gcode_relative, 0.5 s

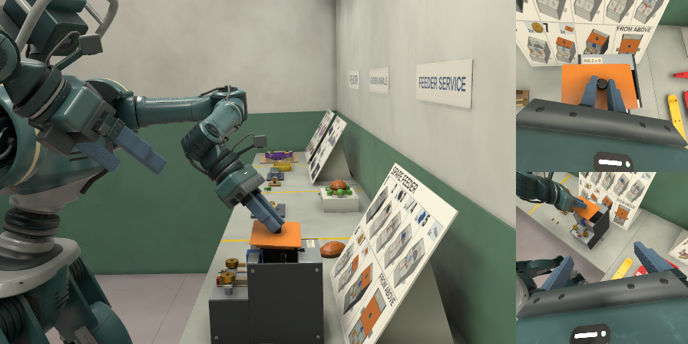R 343 -336 1162, 51 54 -67, 78 -63 8, 110. L 498 -53 995, 66 -11 -74, -17 -98 -1, 18. Base. Camera 606 -964 1263, -14 97 -18, 99 14 -4

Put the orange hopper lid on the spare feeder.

T2 G91 G1 X1.0 Y-10.6 Z-4.0 A0.2 B0.3 C0.0 S0.0
